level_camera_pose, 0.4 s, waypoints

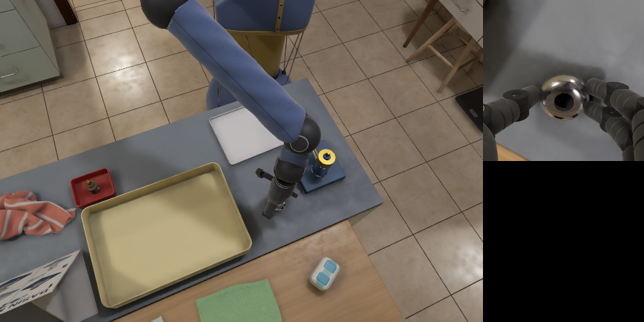R 150 1047 351, 0 100 0, 54 0 84, 53, tips 0 -39 177, 15 36 178, -15 37 178. Camera 1872, 3 90 42, 100 -4 0
R537762338500600500554500584053t500500500i500500500m500500500

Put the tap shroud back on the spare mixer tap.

R538755338500600500550500587035t500536487i500474492m500473492
